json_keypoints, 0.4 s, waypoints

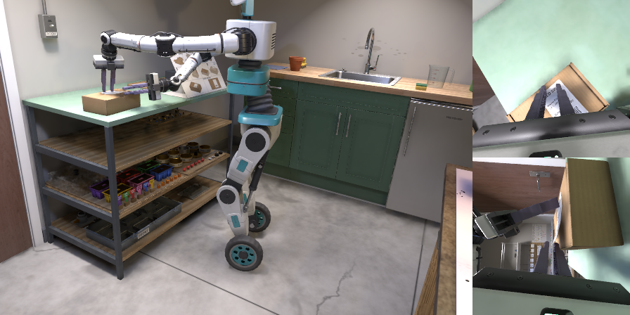R 585 245 945, 65 76 -6, -13 3 -99, 12. L 698 210 939, 25 -24 -94, -72 -69 -1, 26. Base. Camera -240 1819 1307, 16 -92 -37, -98 -19 5
{"right": {"points": [507.3, 153.6, 952.0, 587.4, 244.0, 960.6, 583.1, 245.1, 928.7]}, "left": {"points": [668.6, 238.5, 1051.6, 681.7, 193.7, 938.7, 714.8, 225.5, 939.2]}, "base": [0.0, 0.0, 0.000]}

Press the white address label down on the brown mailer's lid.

{"right": {"points": [439.2, 110.4, 970.5, 522.1, 200.0, 998.8, 512.3, 202.5, 927.2]}, "left": {"points": [669.4, 238.8, 1047.3, 682.1, 193.8, 934.4, 715.2, 225.7, 934.8]}}
